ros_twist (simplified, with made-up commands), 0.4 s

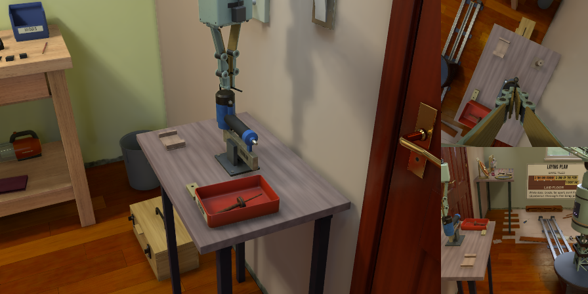R 995 415 225, -1 -1 -100, 96 29 -1, 3. Base. Camera 538 -681 672, 32 82 -48, 92 -38 -3

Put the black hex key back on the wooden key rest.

twist: {linear: {x: -0.063, y: 0.041, z: 0.043}, angular: {x: -0.20, y: -0.02, z: 0.61}}
gripper: {position: 0.000}
cmd_vel: {linear: {x: 0.000, y: 0.000}, angular: {z: 0.000}}
